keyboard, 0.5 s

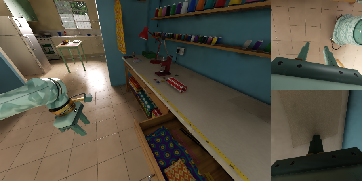R 815 424 323, 43 86 27, 74 -51 45, 0. L -224 362 233, 21 98 4, 17 1 -98, 44. Base. Head -10 35. Camera 588, 0 57 82, 100 0 0

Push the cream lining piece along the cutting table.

R> f7
